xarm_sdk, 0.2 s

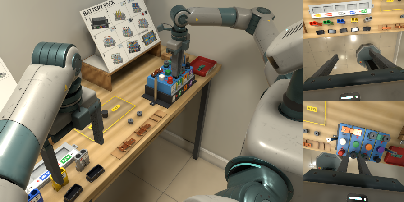R 543 -406 133, -1 0 -100, -1 -100 0, 31. L 451 287 292, 0 0 -100, 0 -100 0, 128. Base. Camera 81 565 803, 41 -67 -62, -85 -53 0
right.set_servo_cartesian([543.5, -406.5, 133.2, 180.0, 0.3, -0.7])
right.set_gripper_position(207)
left.set_servo_cartesian([451.3, 286.8, 291.7, 180.0, 0.1, 0.0])
left.set_gripper_position(850)
base.move(0.0, 0.0, 0.0)

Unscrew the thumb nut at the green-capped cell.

right.set_servo_cartesian([543.5, -406.5, 133.3, 180.0, 0.4, -34.5])
left.set_servo_cartesian([451.2, 286.9, 291.7, 179.9, 0.1, 0.0])
base.move(0.1, -0.2, 0.0)
